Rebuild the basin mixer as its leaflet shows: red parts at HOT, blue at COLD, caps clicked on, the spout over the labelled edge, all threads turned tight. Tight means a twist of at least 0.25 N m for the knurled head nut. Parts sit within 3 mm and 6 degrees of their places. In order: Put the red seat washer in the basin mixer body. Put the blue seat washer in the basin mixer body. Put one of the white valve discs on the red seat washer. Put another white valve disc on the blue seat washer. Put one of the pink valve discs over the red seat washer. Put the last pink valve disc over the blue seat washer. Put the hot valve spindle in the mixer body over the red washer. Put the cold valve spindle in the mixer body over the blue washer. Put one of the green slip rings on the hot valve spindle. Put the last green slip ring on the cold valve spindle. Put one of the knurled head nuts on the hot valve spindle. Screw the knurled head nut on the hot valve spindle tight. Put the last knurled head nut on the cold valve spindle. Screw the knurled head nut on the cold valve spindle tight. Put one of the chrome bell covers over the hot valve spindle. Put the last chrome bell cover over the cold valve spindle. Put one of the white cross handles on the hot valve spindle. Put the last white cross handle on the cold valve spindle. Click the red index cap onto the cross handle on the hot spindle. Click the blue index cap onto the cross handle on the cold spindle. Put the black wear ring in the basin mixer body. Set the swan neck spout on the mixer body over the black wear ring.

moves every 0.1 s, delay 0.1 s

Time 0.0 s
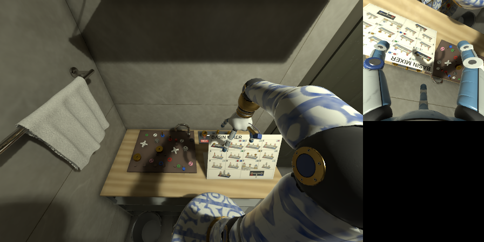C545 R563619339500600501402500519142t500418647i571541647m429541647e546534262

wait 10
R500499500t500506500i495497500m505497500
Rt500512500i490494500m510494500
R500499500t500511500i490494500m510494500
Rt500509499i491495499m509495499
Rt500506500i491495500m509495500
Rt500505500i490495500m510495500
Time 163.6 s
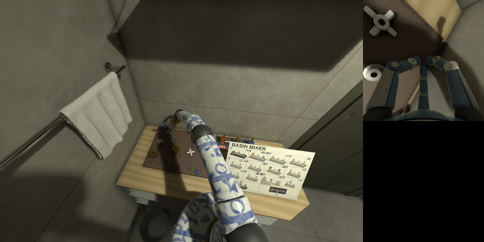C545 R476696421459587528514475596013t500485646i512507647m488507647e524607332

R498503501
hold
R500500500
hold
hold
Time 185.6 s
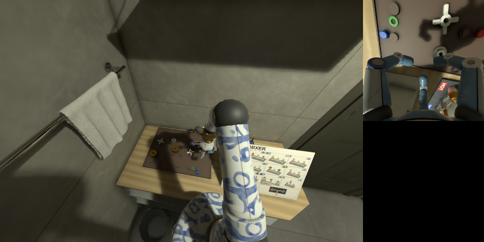C545 R537691358499600500541500591044t500470633i526515632m474515633e533561313

R459516466500488499500
R468515473500490499500
R479514482500494500500
R489511491500497500500
R495507496
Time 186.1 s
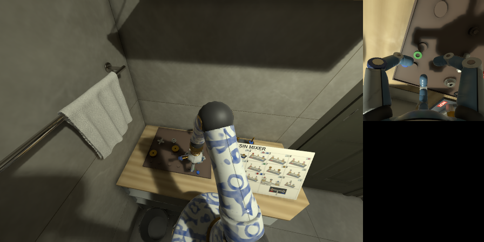C545 R522699346500600501527499596044t500470633i526515632m474515633e525561311

R499503499
hold
hold
hold
hold
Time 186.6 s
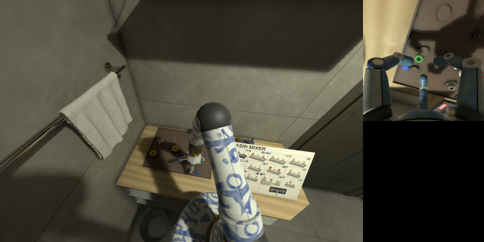C545 R522700345500600501526499596044t500470633i526515632m474515633e524563312

R500507500499503500500
R500514500499506500500
R500516500500506500500
R500512499500504501500
R500508499
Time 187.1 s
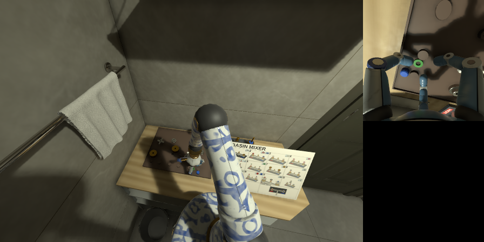C545 R522706345500600500534500594044t500470633i526515632m474515633e523567316

R500505500500501500500
R500503502
R502501503
R504500505
R505499507
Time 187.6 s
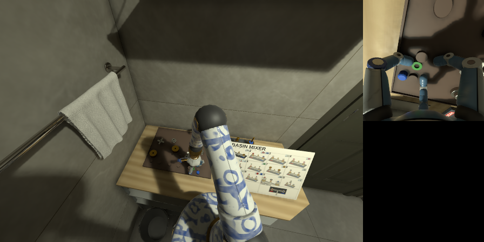C545 R522707346500600500534501594044t500470633i526515632m474515633e523569317

R505499508
R506500508
R505500506
R503500504
hold
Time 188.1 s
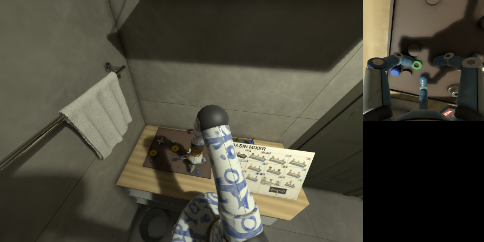C545 R525707350500600499534501594044t500470633i526515632m474515633e525570318

hold
hold
R500500497t500503500i496498500m504497500
R499500494t500508500
R499500493t500506500i496498500m504497500
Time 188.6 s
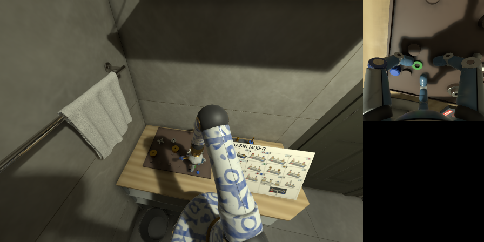C545 R525707349500600500534501594040t500472633i525514632m476514633e525570318

R500500494t500504500i496498500m504498500
R500500496t500499500i499499500m501500500
R500500497t500501499i497498499m504498498
Rt500502498i496497498m505497497
hold
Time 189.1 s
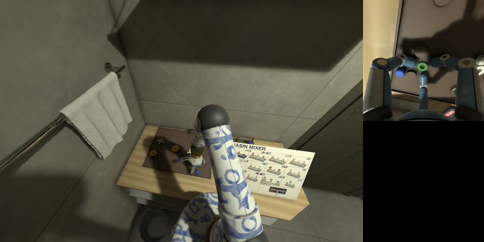C545 R525707347500600500534500594028t500477632i519511631m482510631e525569318

R500500500t500503499i497498499m503498499
Rt500499501i501501501m498501502
Rt500499502i502501502m497502503
R500500500m497502502
R500501500
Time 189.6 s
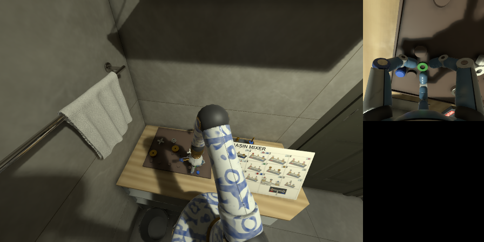C545 R525708347500600500534500594027t500478633i519511632m482510632e525569318

hold
R500500500
Ri500501501m498501501
hold
Rt500501500m499500501
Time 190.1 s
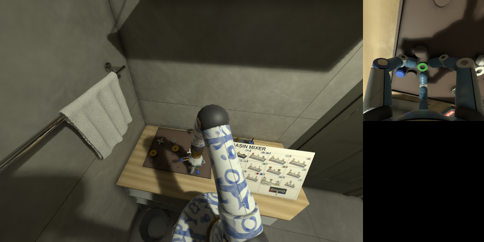C545 R525708347500600500534500594028t500478633i519511632m481511632e525569318

hold
hold
R500500500t500503500i497499500m502499500
Rt500505500i496498500m504498500
Ri496497500
